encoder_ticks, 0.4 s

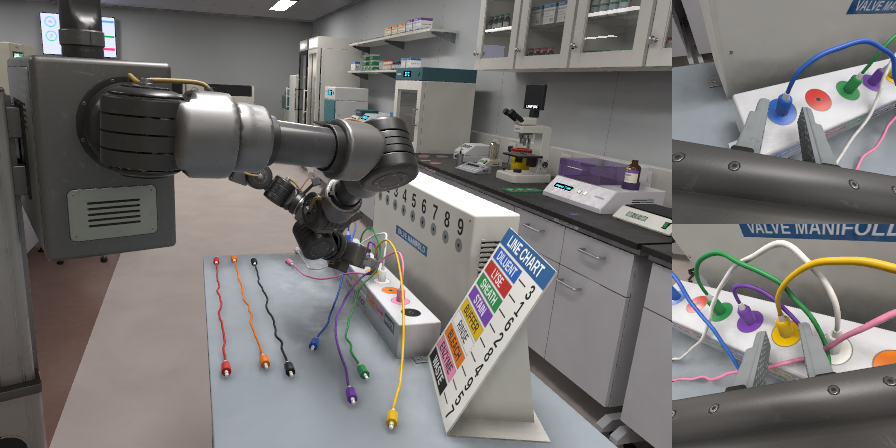R joints 87 5 -126 95 -22 -64 -37, 643 2 108, 86 21 -46, 24 -97 1, 32. L joints 67 41 -88 61 -16 25 -115, 738 258 108, 54 -71 -46, -79 -61 0, 32. Torso joints 813. Base. Camera -117 -952 519, 55 79 -25, 83 -56 5
3032,2110,619,3125,1798,1315,1624,32,2814,2509,1047,2741,1868,2332,736,32,813,0,0,2048

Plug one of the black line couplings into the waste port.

2943,2178,921,3233,1352,1322,1755,32,2891,2589,1007,2844,1756,2288,750,32,814,0,0,2048
